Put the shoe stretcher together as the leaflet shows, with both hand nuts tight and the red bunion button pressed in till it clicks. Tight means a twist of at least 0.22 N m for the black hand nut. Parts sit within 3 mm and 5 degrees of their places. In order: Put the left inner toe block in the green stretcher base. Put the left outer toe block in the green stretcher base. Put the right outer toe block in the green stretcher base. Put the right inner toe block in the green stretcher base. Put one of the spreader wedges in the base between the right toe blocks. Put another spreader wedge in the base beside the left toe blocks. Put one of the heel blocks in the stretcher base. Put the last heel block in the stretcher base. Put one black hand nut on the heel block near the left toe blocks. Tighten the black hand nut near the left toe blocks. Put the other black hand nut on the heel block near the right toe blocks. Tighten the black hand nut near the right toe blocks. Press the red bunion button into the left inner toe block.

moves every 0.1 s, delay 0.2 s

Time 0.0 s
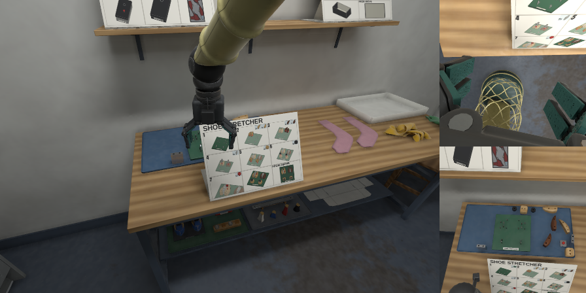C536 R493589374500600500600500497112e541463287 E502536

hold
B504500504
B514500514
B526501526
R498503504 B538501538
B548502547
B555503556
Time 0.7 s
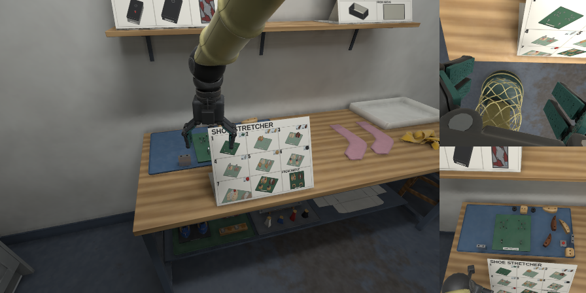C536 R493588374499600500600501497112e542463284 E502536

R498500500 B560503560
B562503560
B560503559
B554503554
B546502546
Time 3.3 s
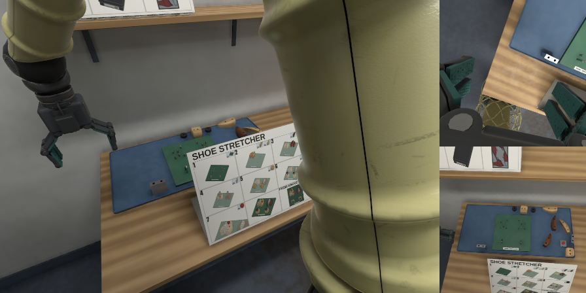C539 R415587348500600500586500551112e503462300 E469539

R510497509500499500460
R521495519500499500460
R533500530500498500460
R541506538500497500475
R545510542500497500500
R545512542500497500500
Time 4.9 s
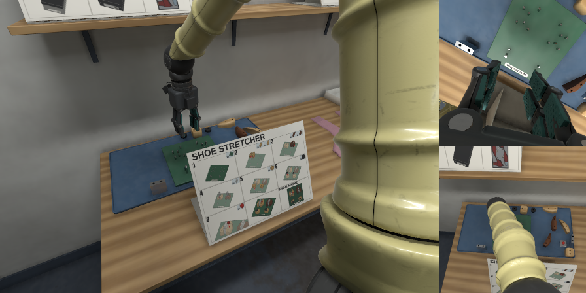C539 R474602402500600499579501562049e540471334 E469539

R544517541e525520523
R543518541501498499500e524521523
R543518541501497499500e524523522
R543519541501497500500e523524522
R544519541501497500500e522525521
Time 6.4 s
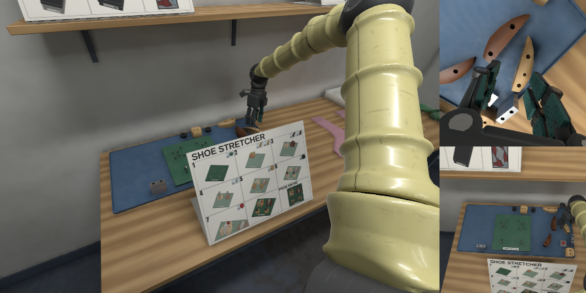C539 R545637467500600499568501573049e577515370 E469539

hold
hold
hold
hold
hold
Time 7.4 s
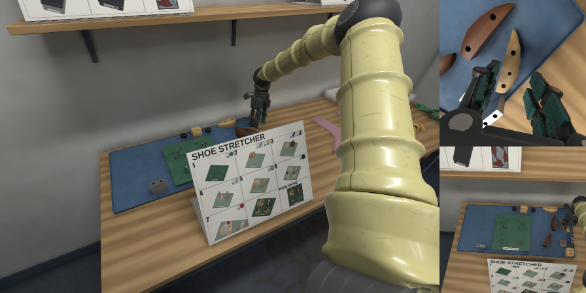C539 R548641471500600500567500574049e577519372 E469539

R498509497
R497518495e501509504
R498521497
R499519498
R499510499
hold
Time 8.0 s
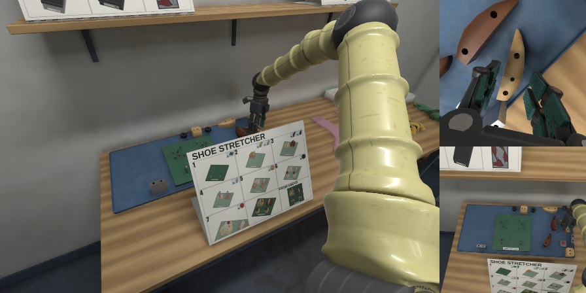C539 R548647470500600500567500574049e577522374 E469539

hold
R500499499
hold
hold
R500499499500500500460
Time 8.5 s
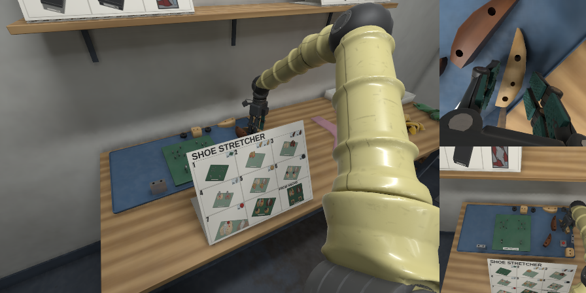C539 R548650469500600500567500574049e577523375 E469539

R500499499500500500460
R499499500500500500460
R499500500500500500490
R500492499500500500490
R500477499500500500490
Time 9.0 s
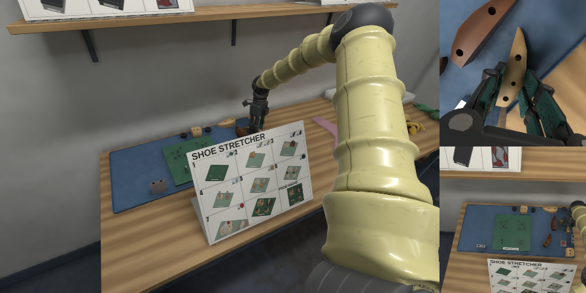C539 R548650470500600500567500574031e577524375 E469539

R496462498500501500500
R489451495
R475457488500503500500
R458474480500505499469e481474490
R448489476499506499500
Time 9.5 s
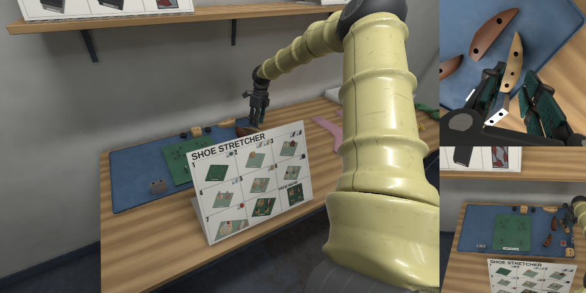C539 R546635469500600500568500573031e577515370 E469539

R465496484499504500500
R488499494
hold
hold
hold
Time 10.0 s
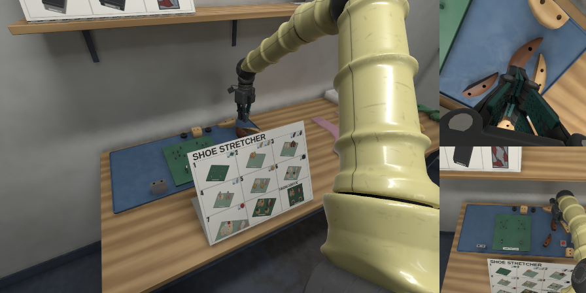C539 R528628461500600500573500568000e569506367 E469539

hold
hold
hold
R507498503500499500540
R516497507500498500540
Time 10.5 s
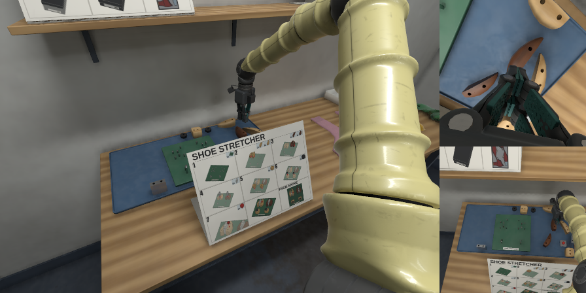C539 R528629461500600500573500568000e569506367 E469539

R527505511500496500540
R533516514500495500525
R531522514500496500500
R525522511500497500500
R516518507501498500500
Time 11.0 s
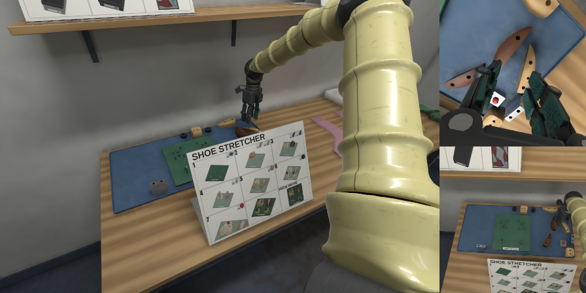C539 R539631465500600499570500572049e575511369 E469539

R509514503
R504507501501499499500
R501502500
R499499499500500500500
hold
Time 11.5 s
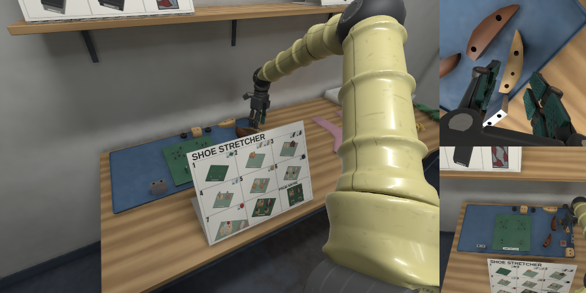C539 R548641469500600500567500574049e578518372 E469539

R499501499
R499510499
R499519499
R500521499e501512506
R500517499
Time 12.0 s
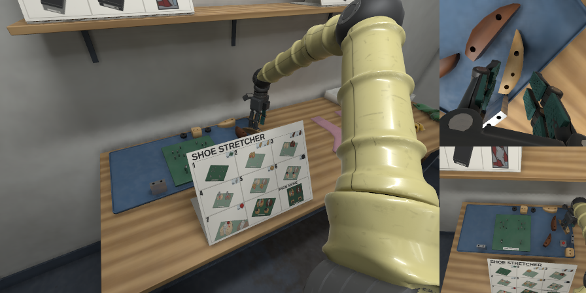C539 R548643469500600500567500574049e578519372 E469539

R500509499
hold
hold
hold
R500500500500500500460
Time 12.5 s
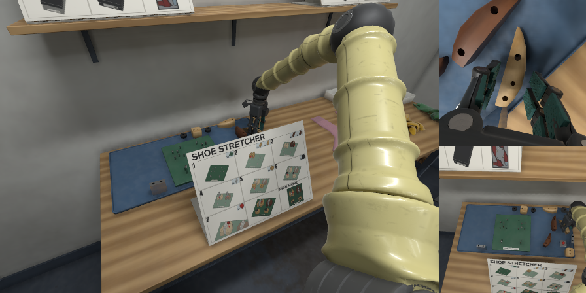C539 R548650469500600500567500574049e578523374 E469539

R500499500500500500460
R499499499500500500460
R499499499500500500490
R500497500500500500490
R500484500500500500490
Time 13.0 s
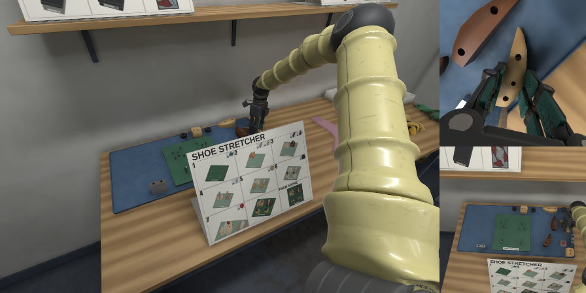C539 R548650469500600500567500574031e578523374 E469539

R498469499
R493455496500501500500
R484451491500502499500
R467464484500504499500e486473488
R451482477500506500500
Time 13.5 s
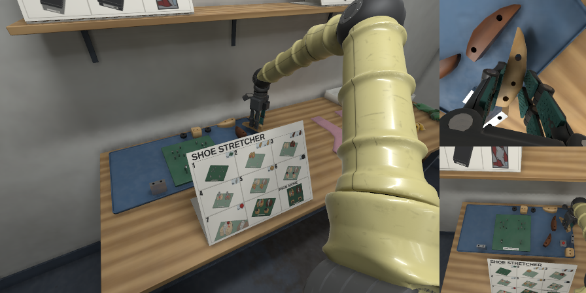C539 R547639468499600500567501574031e578517371 E469539

R444493475500507500500
R442496474499507500500
R442498473499507500500
R443501473500508500500e464487495
R444503474500508500500
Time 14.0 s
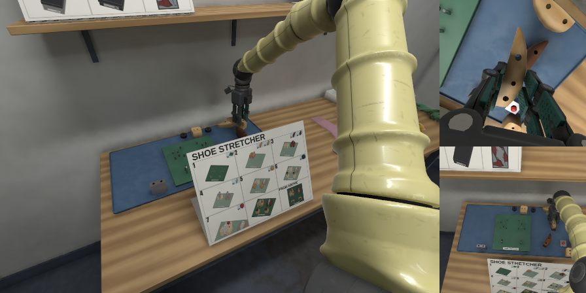C539 R522628457500600500575500566031e564504366 E469539

R444504474500507501500
R443505474500507501500
R443506473500507500500
R444508473500507500500
R445510474500507501500
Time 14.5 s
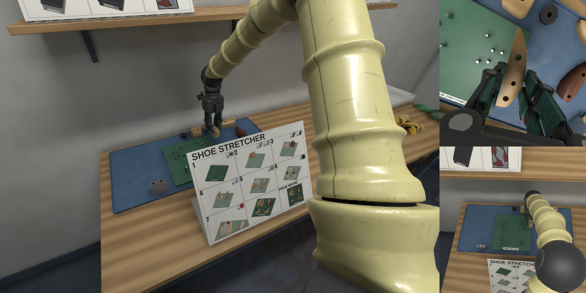C539 R490630442500600500584500554031e541497363 E469539

R450513477500506501500e463505497
R457516480500505501500e468507498
R470516487500504501500e475508500
R483515492e484508502
R493509497500501500500e494506503
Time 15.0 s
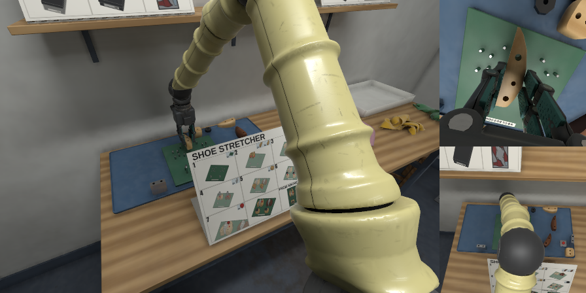C539 R462637429500600500590500544031e518498360 E469539

R499503499e499502502
Re501500500
hold
hold
R502499500
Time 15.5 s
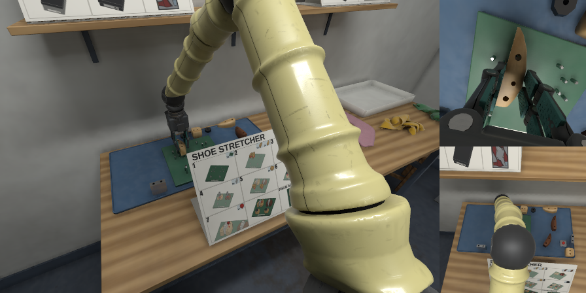C539 R457642427500600500591500542031e514501361 E469539

R503500501499500501500
R502501500
R501504500
R500505500
R499505500
